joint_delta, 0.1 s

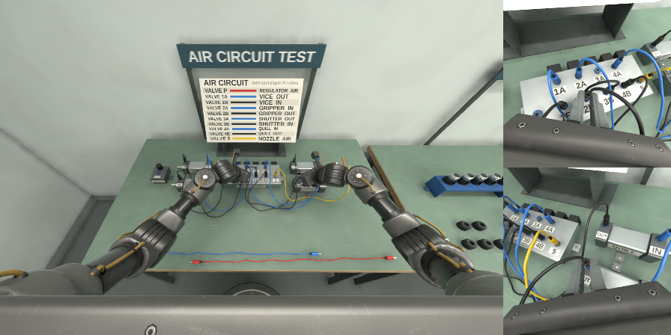R joints 28 30 -32 84 -46 -36 50, 618 -222 91, 54 34 -77, 54 -84 0, 12. L joints 29 5 -34 74 -25 -51 32, 643 32 82, 56 -32 -77, -50 -87 0, 12. Torso joints 935. Base. Head 0 52. Camera 126 -1 775, 62 0 -78, 0 -100 0

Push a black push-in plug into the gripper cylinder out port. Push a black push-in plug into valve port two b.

R497497496487513507487488 L501499495489509509495489 B500500500
